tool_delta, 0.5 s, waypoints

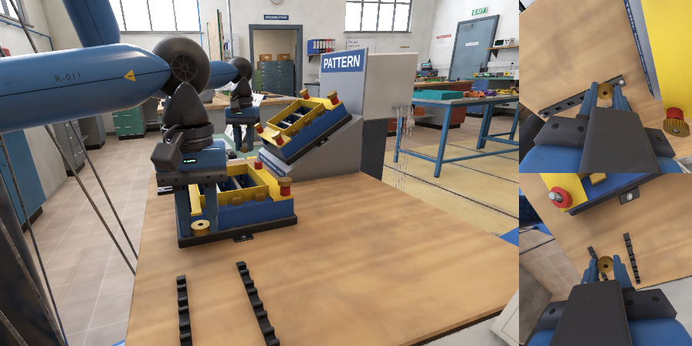R -100 214 378, 0 100 -1, 99 0 13, 29. L -56 215 850, 0 100 0, 94 0 -33, 29. Base. Camera 313, -1 34 94, 100 4 0

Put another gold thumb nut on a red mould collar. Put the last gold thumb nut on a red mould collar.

R540484480500501389471 L445542478500500383471 B500500500
